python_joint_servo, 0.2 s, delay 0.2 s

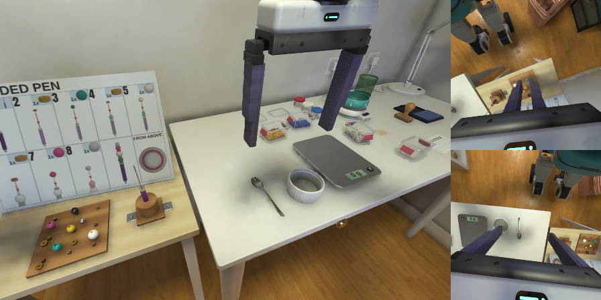R joints 144 44 -114 102 -51 98 -127, 384 -215 1022, 0 0 -100, 0 100 0, 128. L joints 138 47 -119 104 122 -92 38, 416 244 960, 0 0 -100, 18 98 0, 20. Torso joints 214. Base. Camera 152 -27 1196, 75 -25 -61, -32 -95 0
right.servo_j([2.512, 0.766, -1.985, 1.788, -0.883, 1.714, -2.211])
right.gripper.move(0.128)
left.servo_j([2.409, 0.827, -2.076, 1.807, 2.129, -1.605, 0.662])
left.gripper.move(0.020)
torso.move(0.214)
base.move(0.000, 0.000, 0.000)

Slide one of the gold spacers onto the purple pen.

left.servo_j([2.258, 0.879, -2.149, 1.880, 1.966, -1.435, 0.571])
